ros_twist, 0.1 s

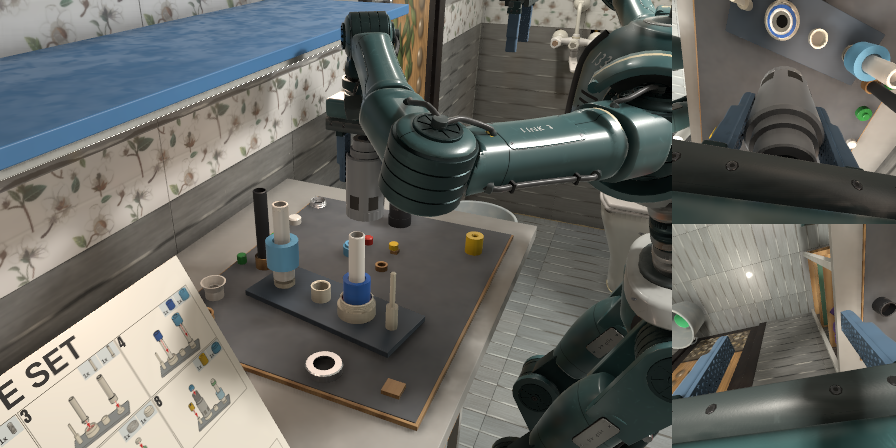R 309 -298 1191, 0 0 -100, 0 100 0, 110. L 412 237 1072, 0 -1 -100, 100 -1 0, 58. Base. Camera 67 1016 1427, 40 -79 -46, -89 -45 -1

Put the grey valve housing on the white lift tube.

right_twist: {linear: {x: 0.000, y: 0.000, z: 0.000}, angular: {x: 0.00, y: 0.00, z: 0.00}}
right_gripper: {position: 0.110}
left_twist: {linear: {x: -0.049, y: 0.162, z: 0.034}, angular: {x: 0.02, y: -0.04, z: 0.89}}
left_gripper: {position: 0.054}
cmd_vel: {linear: {x: 0.000, y: 0.000}, angular: {z: 0.00}}
